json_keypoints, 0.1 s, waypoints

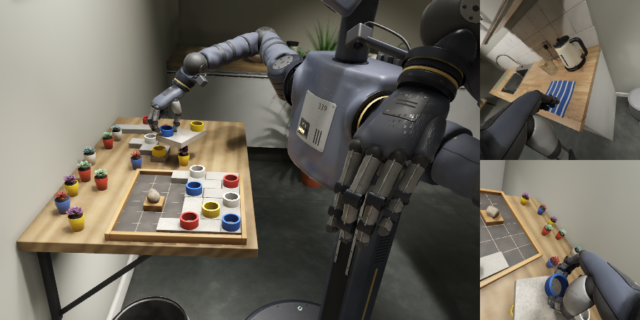R 391 -406 981, -1 0 -100, 99 10 -1, 35, tips 16 21 124, 24 71 125, 6 71 125, -10 42 56, -22 42 51. L 316 412 1191, 0 0 -100, -90 -44 0, 96, tips 15 12 123, 21 -106 124, 4 -106 125, -13 -107 122, -28 -104 102. Camera 591 691 1410, -35 -83 -43, -93 36 6
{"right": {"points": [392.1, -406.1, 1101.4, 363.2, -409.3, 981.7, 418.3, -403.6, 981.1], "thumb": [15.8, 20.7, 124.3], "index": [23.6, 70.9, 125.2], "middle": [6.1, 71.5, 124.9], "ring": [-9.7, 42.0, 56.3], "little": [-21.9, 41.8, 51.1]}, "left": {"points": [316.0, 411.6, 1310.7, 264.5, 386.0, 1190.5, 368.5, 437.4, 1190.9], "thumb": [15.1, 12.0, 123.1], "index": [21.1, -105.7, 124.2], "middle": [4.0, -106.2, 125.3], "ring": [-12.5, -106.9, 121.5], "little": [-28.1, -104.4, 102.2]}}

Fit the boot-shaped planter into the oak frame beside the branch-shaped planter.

{"right": {"points": [407.7, -388.2, 1103.3, 384.3, -387.6, 983.8, 425.4, -389.8, 982.8], "thumb": [19.5, 60.0, 109.1], "index": [21.1, 51.9, 119.1], "middle": [5.4, 51.9, 117.0], "ring": [-9.8, 42.2, 56.2], "little": [-21.6, 41.8, 51.0]}, "left": {"points": [315.9, 412.2, 1310.5, 264.3, 386.5, 1190.3, 368.2, 438.0, 1190.7]}}
